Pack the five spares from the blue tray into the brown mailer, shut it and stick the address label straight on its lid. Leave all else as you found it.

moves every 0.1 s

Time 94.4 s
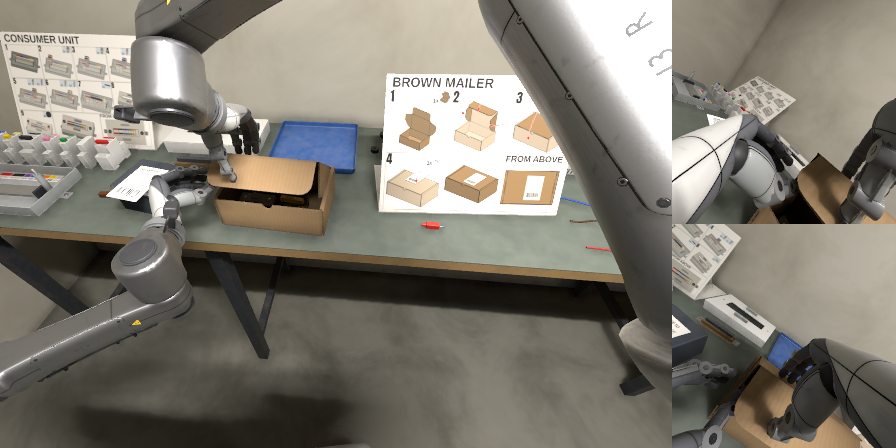C546 R451586371501599510511489599060t512512634i525589636m506589635r489589631e521497317 L432597370546526585583521448021t515470634i524431636m506433634r489434631e365606260

L483492516499514511500t498510500i501490500m500487501r500488501e485484487
L484494522499515512500t499509500i501491500m500488500r500487500e490487494
L486493524499515513500t498510500i500490500m500488500r500487500e491485500
Rm501500500 L486492524499514513500t499507500i500492500m500492500r500490500e489475507
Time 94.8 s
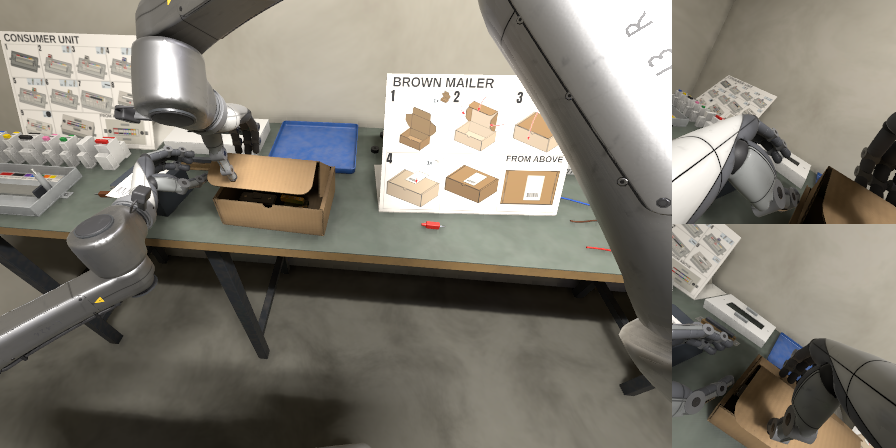C546 R451586371501599510511489599060t512513633i525589635m506589635r489589631e521497317 L426595378558536573566533432047t513482634i525419636m506417635r489419631e360599257

Rt500500501 L487492525499514513500t499503500m500496500e489468513
L486493525499515513500e490466515
L486493525499515513500t500499500e492465517
L486493525499514513500
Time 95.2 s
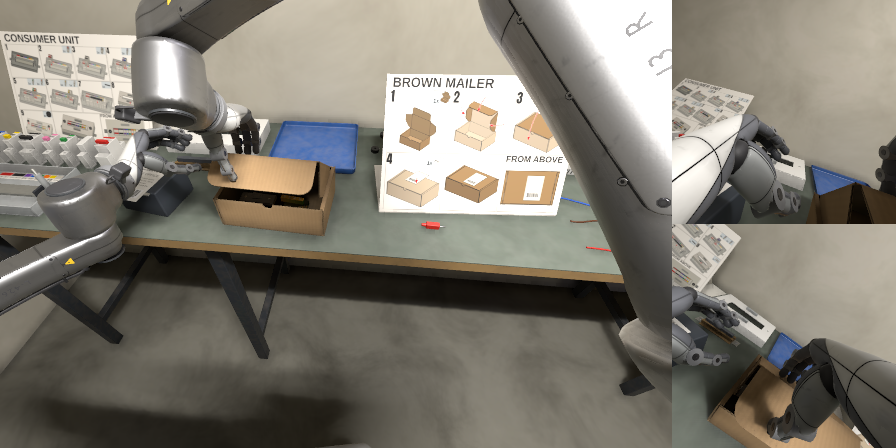C546 R451586371501599511512489599060t512513634i525589635m507589635r489589631e521497316 L420593388564549559543542420055t513485634i525414636m506413635r489413631e356585262

L487493525499514513500
L489493524499515513500
Rt500500499 L493495523499515513500
L498497521499514513500
